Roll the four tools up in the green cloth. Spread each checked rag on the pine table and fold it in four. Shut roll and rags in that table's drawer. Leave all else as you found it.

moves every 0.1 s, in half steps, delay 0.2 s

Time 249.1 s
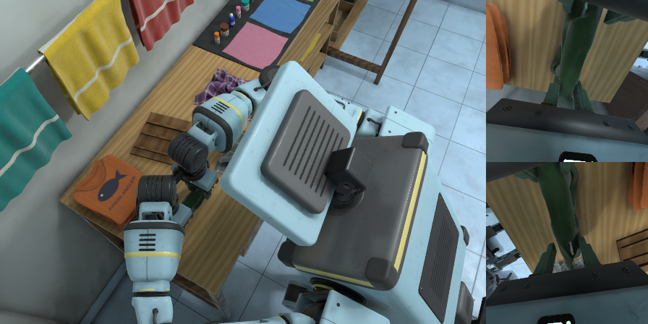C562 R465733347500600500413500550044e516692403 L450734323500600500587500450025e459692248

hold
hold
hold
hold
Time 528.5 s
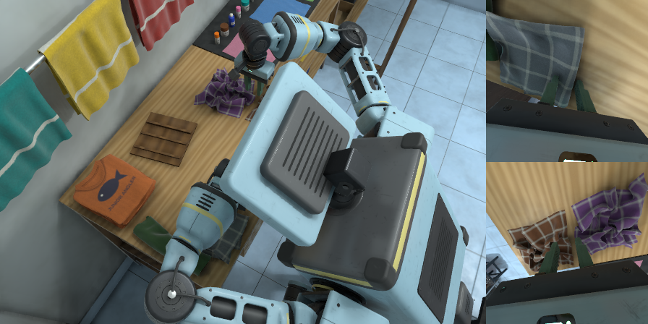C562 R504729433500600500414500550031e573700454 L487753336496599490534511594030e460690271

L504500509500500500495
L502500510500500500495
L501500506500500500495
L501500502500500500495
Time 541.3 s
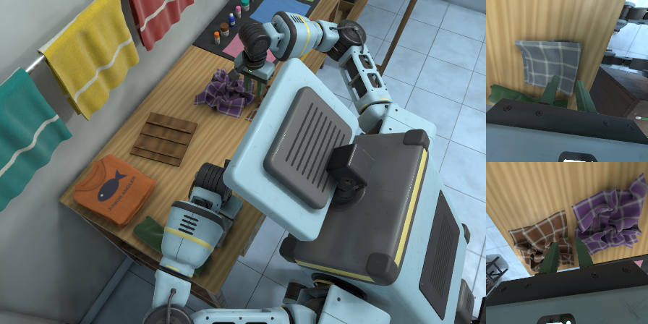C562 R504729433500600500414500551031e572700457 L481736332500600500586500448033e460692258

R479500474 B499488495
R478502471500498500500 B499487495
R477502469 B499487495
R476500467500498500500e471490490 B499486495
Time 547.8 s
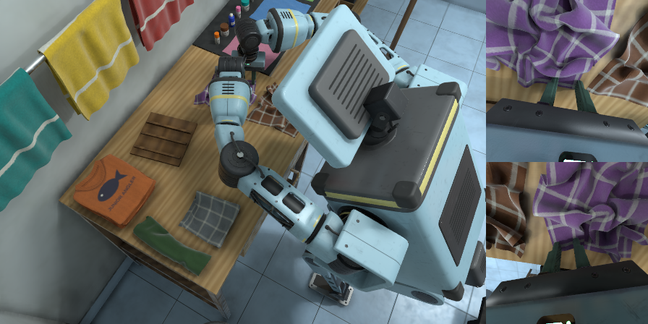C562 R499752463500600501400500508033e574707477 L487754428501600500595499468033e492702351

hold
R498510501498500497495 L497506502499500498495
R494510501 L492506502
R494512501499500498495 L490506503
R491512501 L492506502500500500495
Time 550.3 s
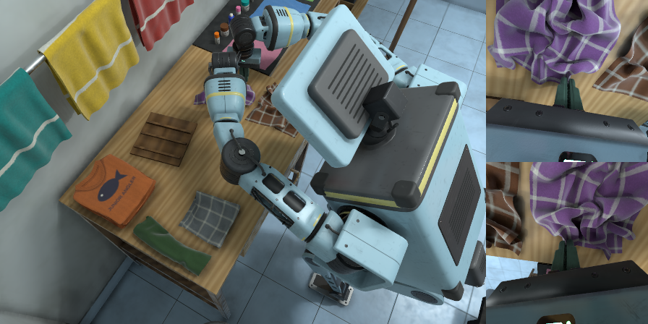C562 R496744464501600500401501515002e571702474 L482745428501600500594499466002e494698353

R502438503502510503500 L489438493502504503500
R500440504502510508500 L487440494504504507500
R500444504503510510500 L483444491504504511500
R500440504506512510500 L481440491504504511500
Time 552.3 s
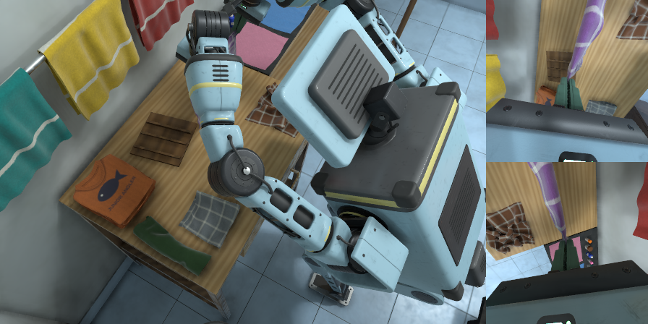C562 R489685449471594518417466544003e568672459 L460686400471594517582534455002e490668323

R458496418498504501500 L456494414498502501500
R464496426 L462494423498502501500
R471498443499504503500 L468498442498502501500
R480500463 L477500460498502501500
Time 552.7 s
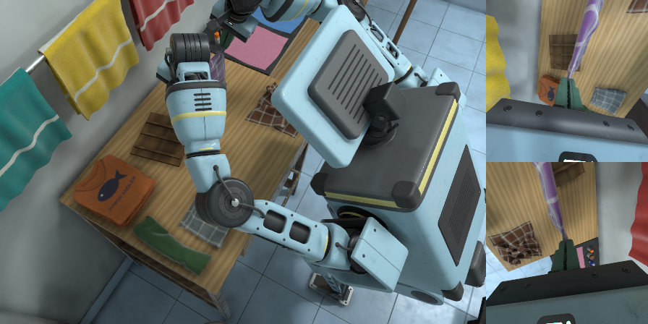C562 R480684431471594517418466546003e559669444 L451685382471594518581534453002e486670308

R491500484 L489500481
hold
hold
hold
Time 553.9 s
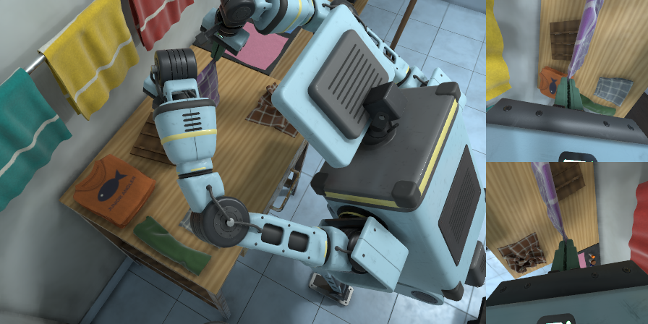C562 R477684426470594517419465547003e557669439 L448685377471594517581534452002e485671304

hold
hold
hold
hold
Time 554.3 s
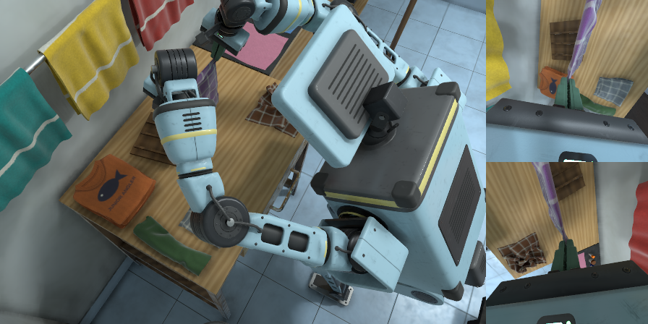C562 R477684426470594517419465547003e557669439 L448685377471594517581534452002e485671304

hold
hold
hold
hold
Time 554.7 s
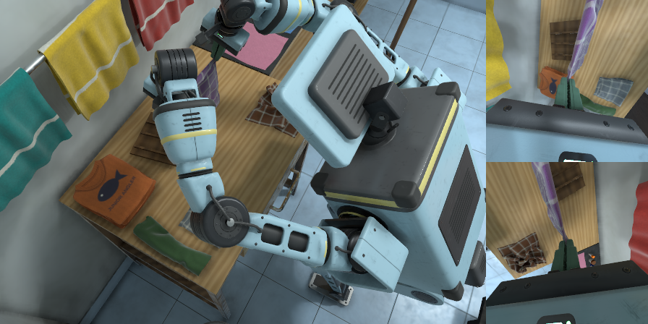C562 R477684426470594517419465547003e557669439 L448685377471594517581534452002e485671304

hold
R500504500 L499504498
R495524503 L497524499
R491546505 L495546503
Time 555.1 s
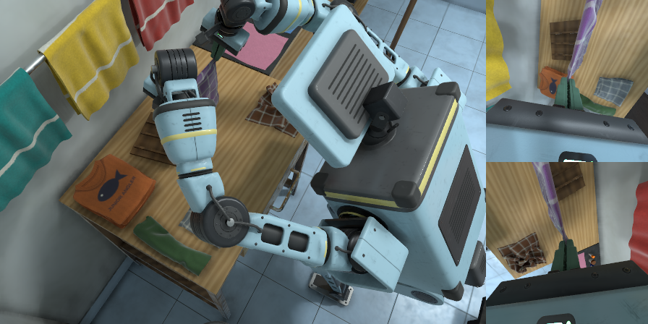C562 R477684426470594517419465547003e557669440 L448685377471594517581534452002e485671304

R492554507 L495554503e488522484
R498548504 L498548501e492518482
R507540496e505514525 L507540496
R517536490 L514536489
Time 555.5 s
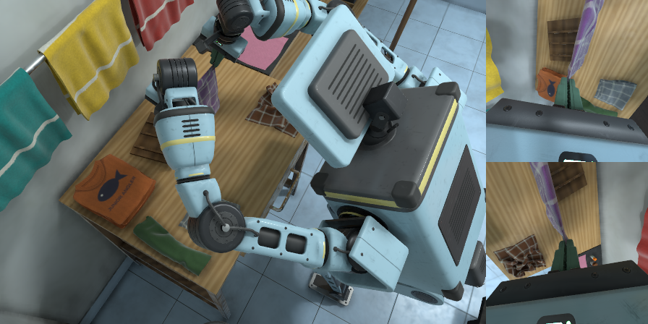C562 R476693427470594517419465547003e556675445 L447694377470594517581534452002e482676301

R526534485 L525534483
R534536482 L532536479
R541538478497500495500 L537540476498500497500
R543546475495502491500 L543546475496500493500
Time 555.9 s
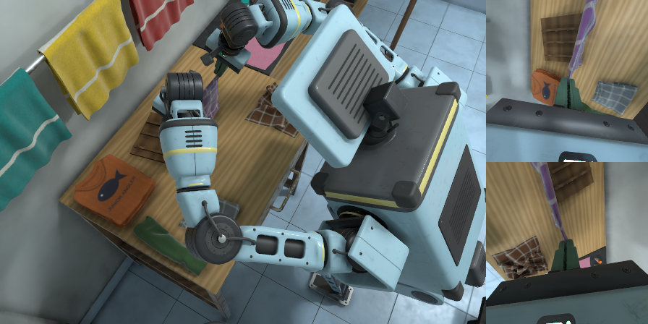C562 R480701424470594518419465547003e559678451 L451702375470594517581534452002e481680294

R548552472495502491500e507518524 L548552472495500491500
R554556470497500490500e511518526 L551556468494500490500
R558560468495500491500e508524525 L554560466495500491500
R559562466495500491500e506526522 L559562466495500491500
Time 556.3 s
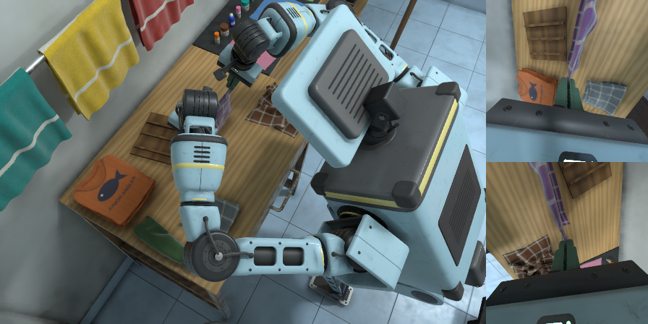C562 R491712418475596515418471549003e561682457 L462714368475596514582528451002e480684287

R559562466494500490500e505528520 L559564466494500490500
R559562466494500490500e502526515 L558562464494500490500
R561562466493500488500 L558564464493500488500
R563564465494500485500 L559564463492500486500e502520476
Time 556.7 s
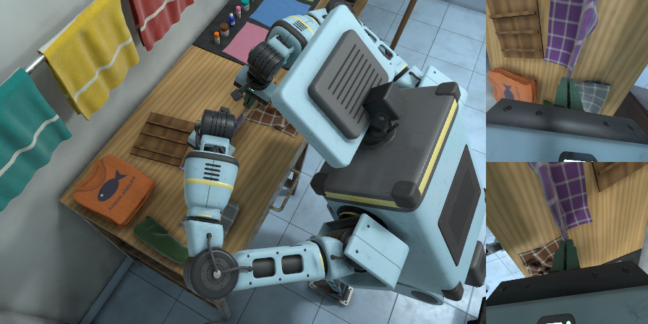C562 R503726410481598511416478550002e562688462 L475727361481598511584522450002e479690280

R559562466493500483500 L559562466492500486500e501520478
R555558468491500484500 L554558466492500486500e501522481
R549548473493500488500 L547550470492500486500e500520484
R544542476494500490500 L543542475494500490500e500518488
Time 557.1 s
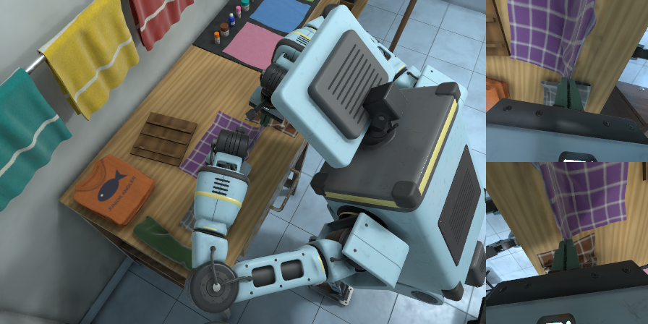C562 R514738404490599506415488551002e562695464 L486739354490599506585512450002e480694275

R536536479495500491500 L536536479493500492500e498516489
R533532481495500491500 L530534480493500492500e499512491
R528530484495498491500 L525530483495500491500
R523528489 L521526488
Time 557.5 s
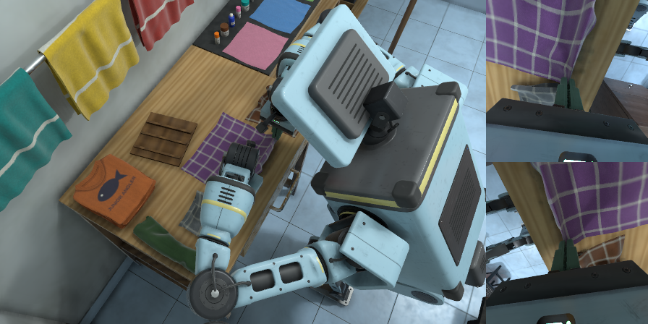C562 R523746399496600502414496551002e561700465 L494748349497600502586504449002e480698273

R513522495500500496500 L514522492
R506518499 L505518497
R500512500 L499514498499500498500
R498508501 L497510499
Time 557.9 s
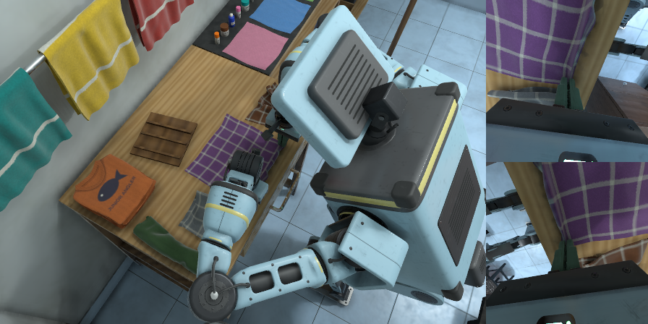C562 R526752397500600500414500551003e561703465 L498753347500600500586501449002e480700272

R500506500
hold
hold
R503504501500500500510 L502504499500500500510
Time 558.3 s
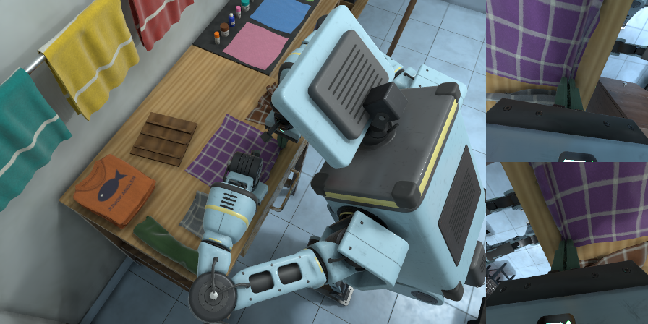C562 R526753397500600500414500551003e561703465 L497754347500600500586500449002e479701272

R506504499500500500517 L505504497500500500517
R509504495 L509502495
R509502492500500500508 L512502493500500500508
R511502491 L512502493
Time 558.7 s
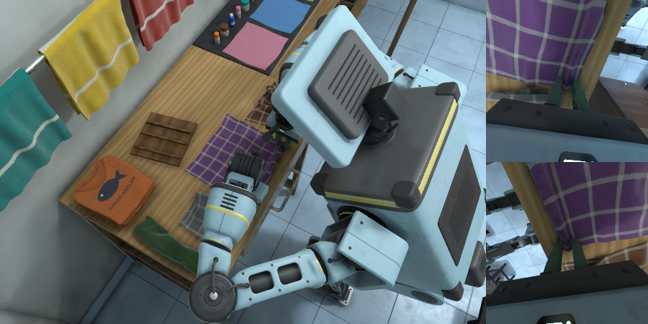C562 R527753397500600500414500551020e561703466 L498754347500600500586500449019e480701272

R511502491500498500509 L512502493500502500509
R510502494 L510504494
R507500496499500498500 L507500496
R503486498 L504488500
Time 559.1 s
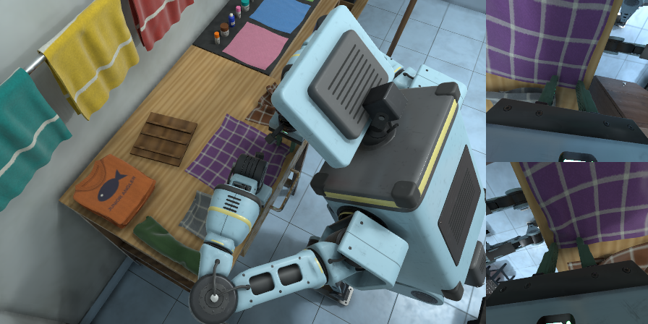C562 R529753395499600500414499551036e561703465 L501754345500600500586500449036e480701271

R499470498 L501472502
R496460500e502470496 L498458501
R493458504500500500506 L493456504500500500506
R479466512 L479468512
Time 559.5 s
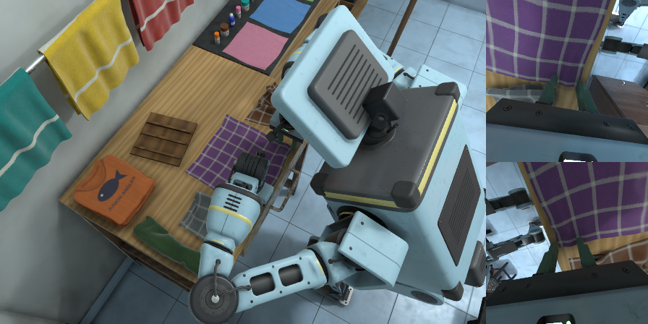C562 R529748395500600500414500551037e561700465 L501749345500600500586500449036e480698271

R462480522500500500509 L462480522499500498504
R441488534 L442486536e492494526
R426488544500500500504 L427488545500500500504e491490536
R419490548 L419490548
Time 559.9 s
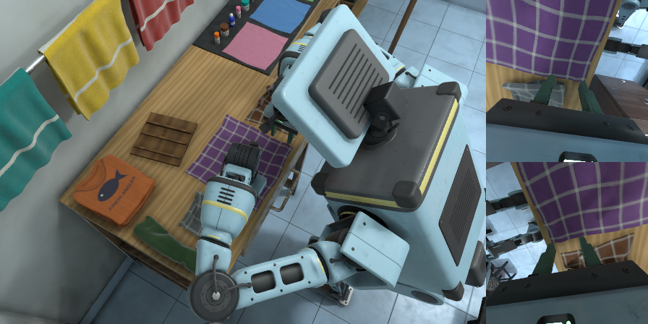C562 R519742401500600499414500551050e562698465 L491743351501600500586499449051e479696275

R421494547501500502504 L421492547501500502504
R436496538 L436494538
R457496525 L457496525
R479498512 L479500512
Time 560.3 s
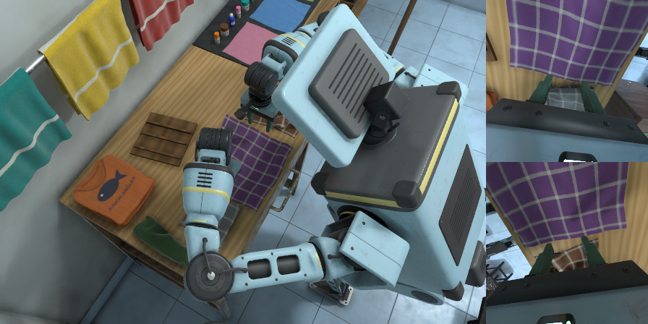C562 R505740409500600499414500551054e559698463 L476741360501600500586499449054e477696283

hold
R500500500
L500500500
R500502500
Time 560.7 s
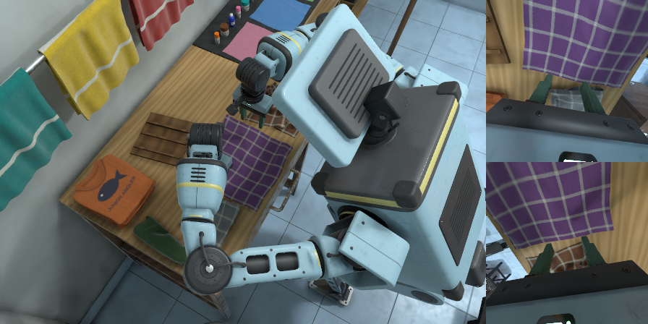C562 R502740411499600500414500551054e559698462 L474741361500600500586500449054e477696285

R502508499 L502508499
R504518495 L504518495
R509530492 L508530490
R511538491500500500497e500514504 L512538488500500500497e501510486
R510542489e499514503 L512544486499500498497
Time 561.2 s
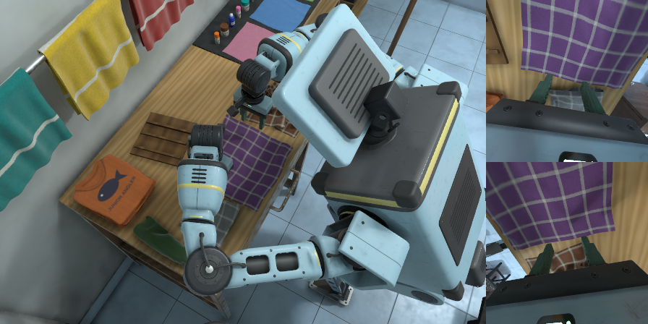C562 R503744410499600500414500551054e559701462 L475745360500600500586500449054e477698283

R510540489 L513542487
R509532492 L510532489
R507522496 L505522492
R505512497 L502512496
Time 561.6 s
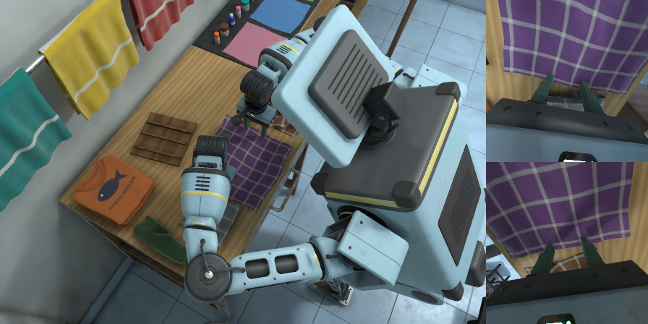C562 R506752408499600500414499551051e559704463 L477753357501600500586500449051e477701281

hold
hold
R499506498
R499506498501500497496 L500506500500500500496
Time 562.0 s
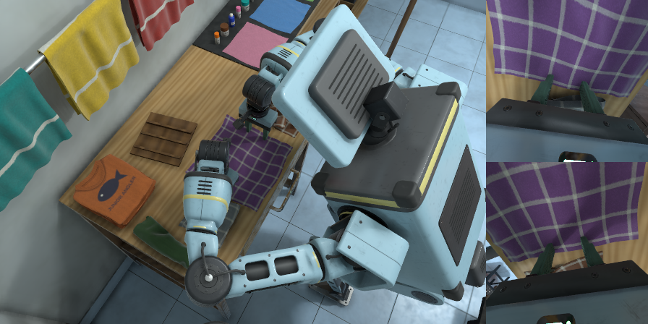C562 R506753408499600500414499551051e559705463 L478754357501600500586500449051e477701280

hold
R500506500500500500496 L500506500500500500496
hold
hold
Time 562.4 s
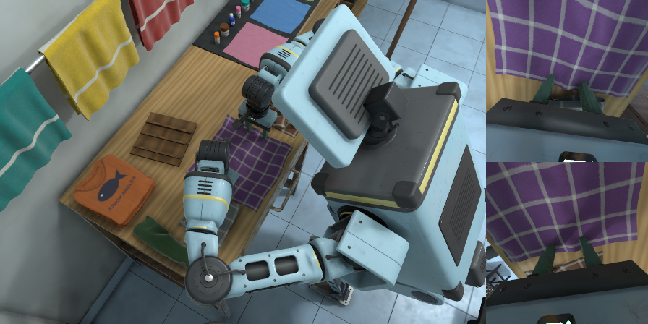C562 R506753408499600500414499551045e559705463 L478754357500600500586500449045e477701280

R500506500499500498496 L500506500500500500496
hold
R500506500500500500497 L498506501500500500497
hold
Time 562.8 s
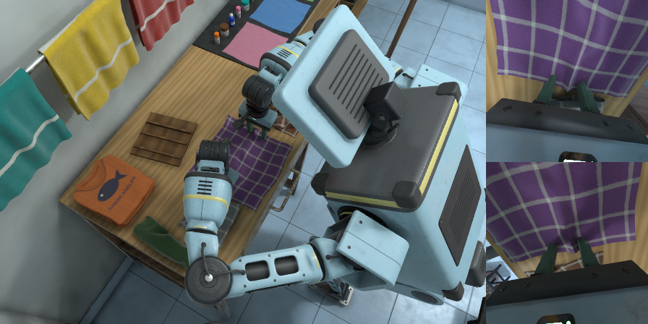C562 R506753408500600500414500551041e559705463 L478754357500600500586500449041e477701280

hold
R500506500499500498496 L500506500500500500496
hold
R498506501500498500497 L498506501500500500497
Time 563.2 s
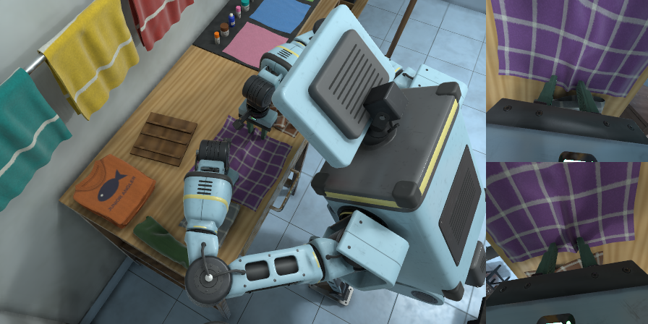C562 R506753408500600500414500551035e559705463 L478754357500600500586500449034e477701280

hold
hold
R500506500499500498496 L498506501500500500496
hold
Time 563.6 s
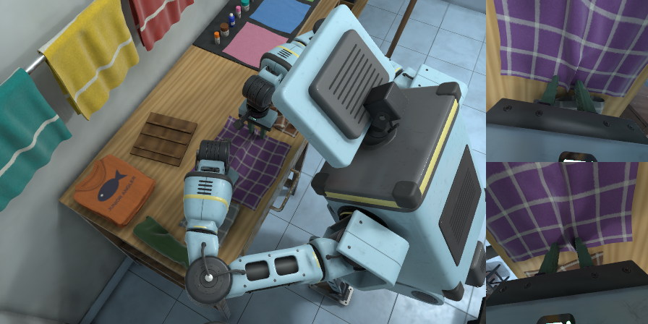C562 R506753408499600500414500551028e559705463 L478754357500600500586500449028e477701280

R500506500500500500497 L498506501500500500497
hold
hold
R498506501499500498496 L499506498500500500496
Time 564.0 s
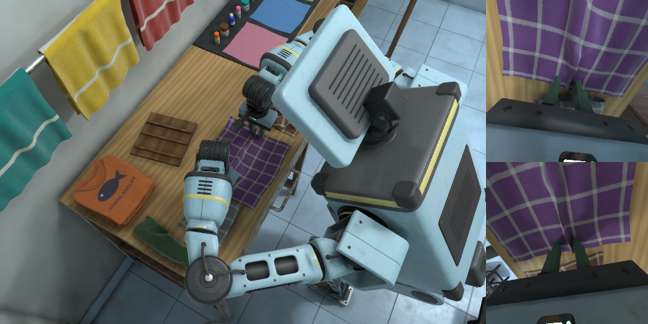C562 R506753408499600500414499551025e559705463 L478754357500600500586500449025e477701280

hold
R500506500502500499497 L498506501500500500497
hold
hold
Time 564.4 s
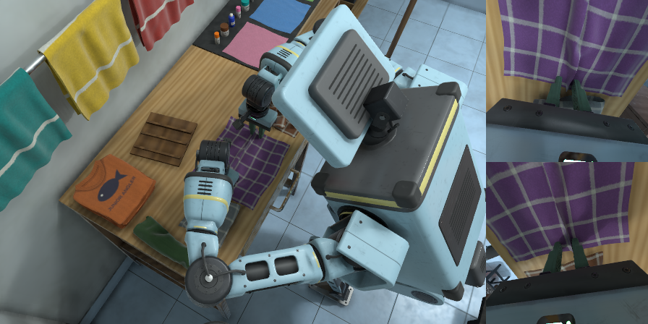C562 R506753408500600500414499551018e559705463 L478754357500600500586500449019e477701280

R500506500499500498496 L498506501500500500496
hold
R500506500500500500497 L499506498500500500497
hold
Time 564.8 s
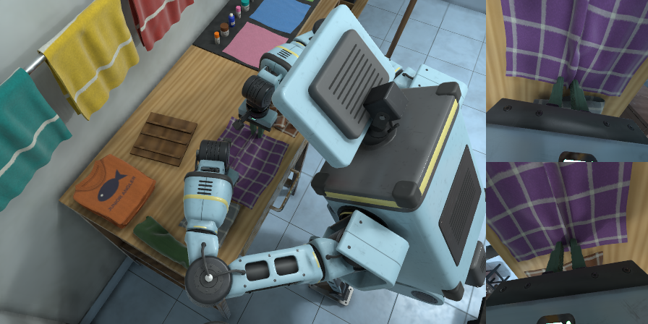C562 R506753408500600500414500551012e559705463 L478754357500600500586500449012e477701280

L498506501
R498506501499500498497 L498506501500500500497
R498506501499500498497
R500506500500500500497 L497506499500500500497
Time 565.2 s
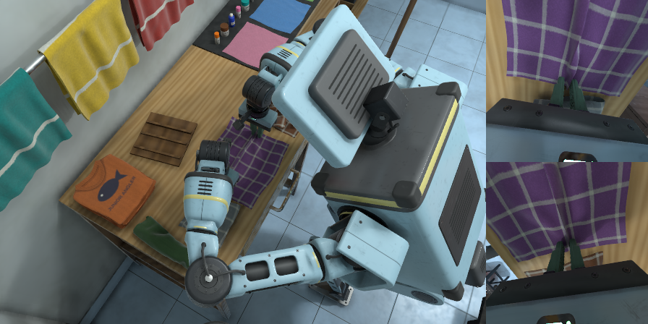C562 R506753408500600500414500551009e559705463 L478754357500600501586500449009e477701280

hold
R500506500500500500497 L499506498497500499497
hold
L499506498500500500500
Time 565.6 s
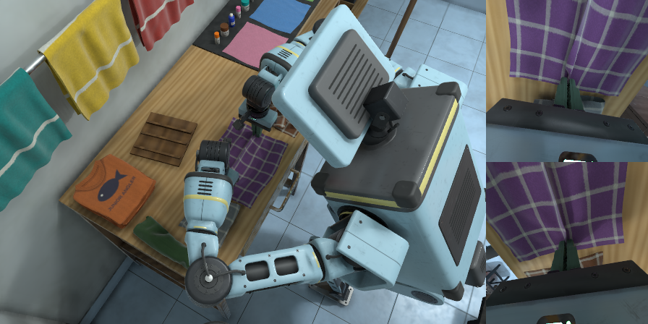C562 R506753408499600500414499551003e559705463 L478754357500600500586500449002e477701280

R498504501499500498506 L499504498500500500506
hold
hold
hold
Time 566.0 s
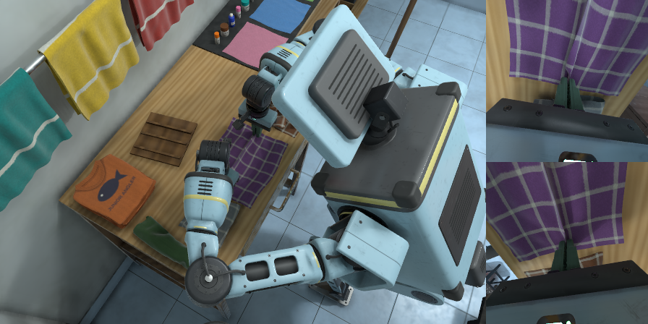C562 R506753408500600500414500551003e559705463 L478754357500600500586500449003e477701280

hold
R498492501 L498492501
R497478502 L497478502
R495460503 L493460504
R493448504 L492448507
R490444506 L491442508
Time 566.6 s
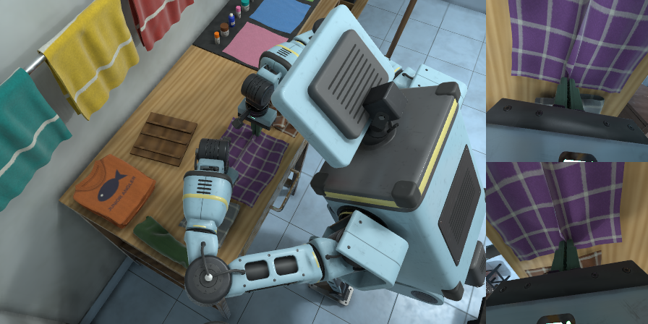C562 R505748408500600500414500551003e559703463 L477750358500600500586500449003e477699281

R488444507e498464489 L489444509e503470510
R483448507 L483446510
R478450513 L478450513
R469454518 L471454517
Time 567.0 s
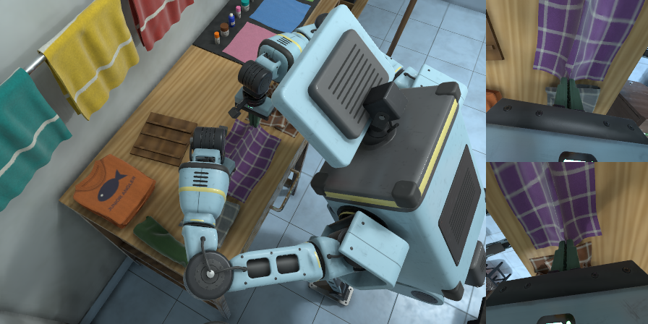C562 R503737409500600500414500551003e558696461 L475739359500600500586500449003e478694283

R464456521 L466456520
R464462521 L464462521
R464468521 L465468523
R462476522 L462476522
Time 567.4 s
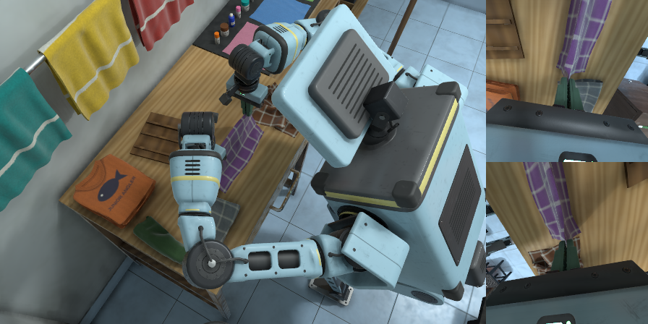C562 R496727413500600499414500551003e556691456 L468728363500600500586500449003e477690290

R462482522 L462482522
R467488519 L467488519e502488527
R474492515 L476492514
R486496508 L486494508
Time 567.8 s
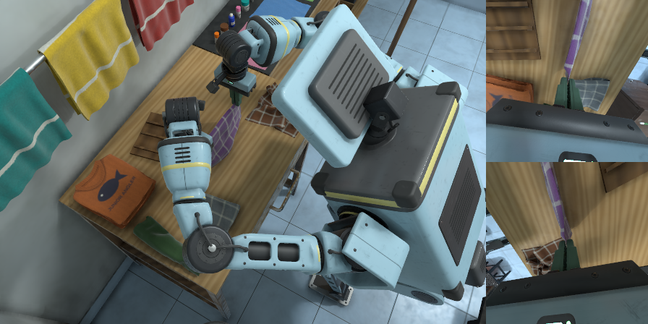C562 R487722418500600499414500551003e554690451 L459723368501600500586499449003e478688296

hold
R500500500
hold
hold
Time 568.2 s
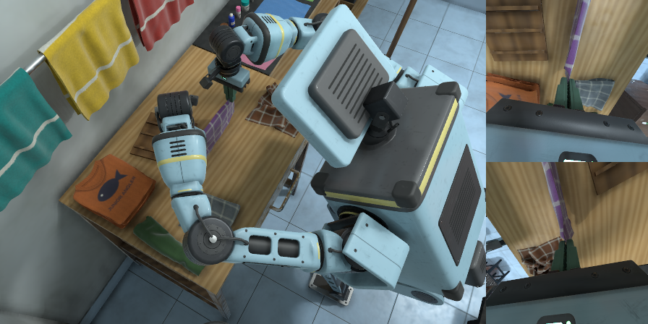C562 R486721419500600500414500550003e553689450 L457723370500600500586500449003e478687298

hold
hold
hold
hold
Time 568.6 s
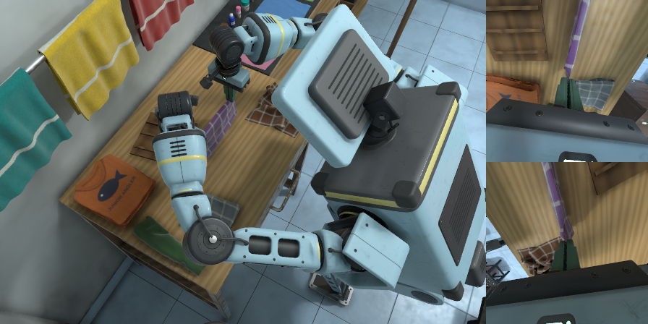C562 R486721419500600500414500551003e553689450 L457723369500600500586500449003e478687298

hold
hold
hold
hold
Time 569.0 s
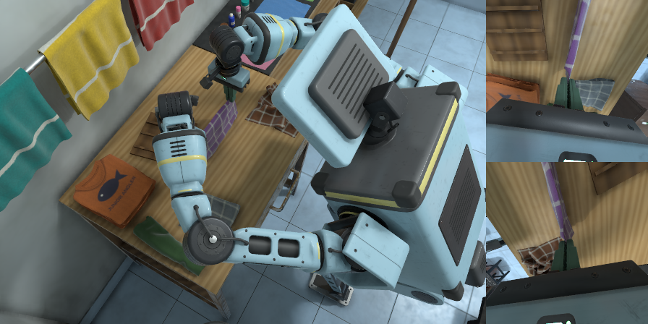C562 R486721419500600500414500551003e553689450 L458723369500600500586500449003e478687298

hold
hold
hold
hold
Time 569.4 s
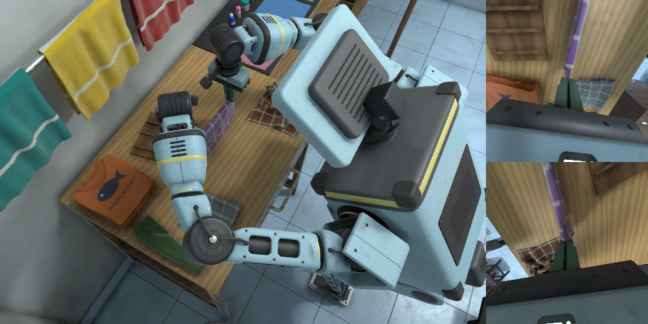C562 R486721419500600500414500551003e553689450 L457723369500600500586500449003e478687298

R512512493 L512512493
R524524486e513506522 L524524486
R534528480501500502500 L533530481501500502500
R540528477503500505500 L540530477503500505500
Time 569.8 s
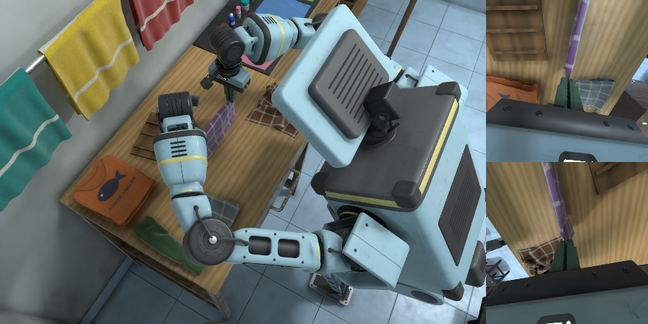C562 R487723418500600500414500551003e554690452 L459724368500600500586500449003e477689295

R547530473503500505500 L547530473503500505500e504506451
R552534470503500505500 L551534468505500504500
R555538468503500505500 L554538466506500506500
R557544467504500507500 L556544465504500507500
